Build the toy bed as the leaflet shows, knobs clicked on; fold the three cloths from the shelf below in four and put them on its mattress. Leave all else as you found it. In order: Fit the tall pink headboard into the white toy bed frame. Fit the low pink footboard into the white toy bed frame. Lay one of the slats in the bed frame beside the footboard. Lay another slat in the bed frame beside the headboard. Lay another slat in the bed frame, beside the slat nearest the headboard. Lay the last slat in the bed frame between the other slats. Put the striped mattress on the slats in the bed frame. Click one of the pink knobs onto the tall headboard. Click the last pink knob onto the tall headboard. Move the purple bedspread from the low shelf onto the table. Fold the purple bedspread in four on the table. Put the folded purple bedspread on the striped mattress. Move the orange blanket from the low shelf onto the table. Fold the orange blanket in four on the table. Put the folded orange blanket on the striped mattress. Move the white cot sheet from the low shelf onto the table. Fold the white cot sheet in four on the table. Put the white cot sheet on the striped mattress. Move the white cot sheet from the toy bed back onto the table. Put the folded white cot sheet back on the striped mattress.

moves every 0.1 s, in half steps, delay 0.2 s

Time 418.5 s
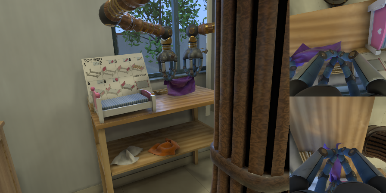C515 R576555585500600500458500409001t500490678i511502678m500511678r484501678e671475541 L532555570500600499447499415006t500512679i514500681m501487678r491500679e460461498

R501488503 L500488500501494498500e503492502
R500492500 Le503494502
hold
hold
hold
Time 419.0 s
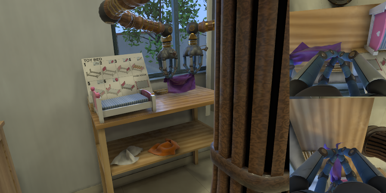C515 R577551587500600500458500409001t500490678i511502678m500511678r484501678e671473541 L532551571500600500452500412006t500512679i514500681m501487678r491500678e460458498

hold
hold
hold
hold
R500498500 L498498499
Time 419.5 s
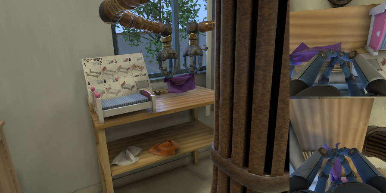C515 R577551587500600500458500409001t500490678i511502678m500511678r484501678e671473541 L532551571500600500452500412006t500512679i514500681m501487678r491500678e460458498

R501500503 L497500501
R500500504 L496500502
R498500506 L495500504
R499502509 L493502507
R500502512 L492504509502498501500
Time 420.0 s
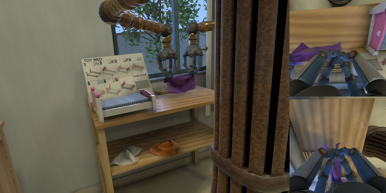C515 R577552588500600500458500409001t500490678i511502678m500511678r484501678e671473542 L532552572500600500452500412006t500512679i514500681m501487678r491500678e460459498

R500502512 L494502510
R500502512 L494502510
R501502513e488494507 L492502509
R501502513e488494507 L493502507
R501500510e487502506 L493502507
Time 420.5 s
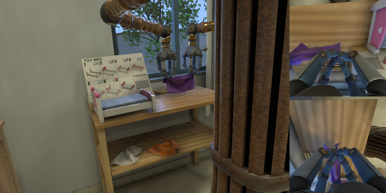C515 R577553592500600500458500409001t500490678i511502678m500511678r484501678e669474542 L530553575500600500453500412006t500512679i514500681m501487678r491500678e462460499

R502500508 L494500506
R501500506 L495500504
R502500504 L496500502
Lr527500480
hold
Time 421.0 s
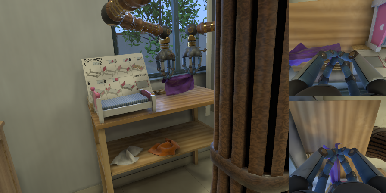C515 R577554595499600500458500409001t500490678i511502678m500512679r484501678e668473543 L529554577500600500453500412006t500512679i514500681m501487678r491500678e463461499

hold
hold
hold
Lm499528481
hold
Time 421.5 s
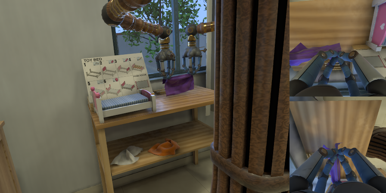C515 R577554595499600500458500409001t500490678i511502678m500512679r484501678e668473543 L529554578500600500453500412006t500512679i514500681m501486678r492501678e463461499

hold
hold
hold
hold
hold
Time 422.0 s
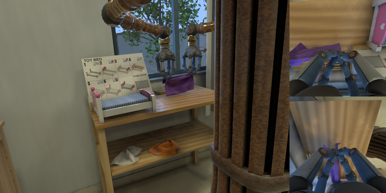C515 R577554595499600500458500409001t500490678i511502678m500512679r484501678e668473543 L529554578500600500453500412006t500512679i514500681m501486678r492501678e463461499

hold
hold
hold
hold
hold
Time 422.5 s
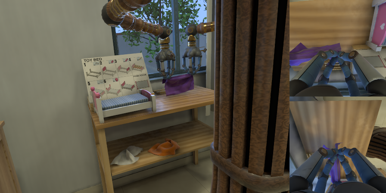C515 R577554595499600500458500409001t500490678i511502678m500512679r484501678e668473543 L529554578500600500453500412006t500512679i514500681m501486678r492501678e463461499

hold
hold
hold
hold
hold
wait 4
